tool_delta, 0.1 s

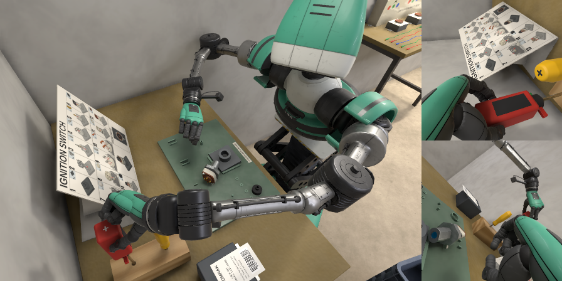R -61 634 554, -19 80 -57, 23 -53 -82, 2, tips 17 34 107, 18 59 108, 6 43 74, -10 40 66, -21 39 59. L -194 493 197, -67 64 -37, 46 -3 -89, 36, tips 15 -21 125, 23 -72 125, 6 -71 125, -10 -43 56, -22 -42 51. Base. Camera 745, 0 74 67, 100 0 0

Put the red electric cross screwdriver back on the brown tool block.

R501500499500500500499t500500500i500500500m500500500r500500500l500500500 L500500499500500500485t504465487i499520494m499516494r500500500l500500500 B500500500
